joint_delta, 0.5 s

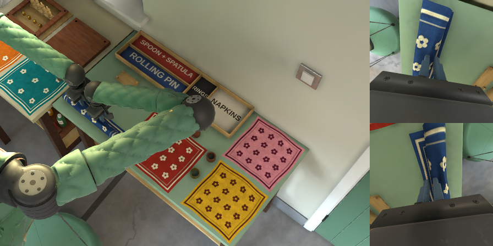R joints 87 37 -120 120 70 -64 14, 573 -97 41, 0 0 -100, -97 26 0, 10. L joints 86 28 -118 114 74 -65 -15, 605 20 42, 0 0 -100, 96 -26 0, 11. Torso joints 736. Base. Camera -161 -813 1809, 43 19 -88, 42 -91 0

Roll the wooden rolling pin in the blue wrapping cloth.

R502503505477515503471501 L498492508471513501478499 B500500500
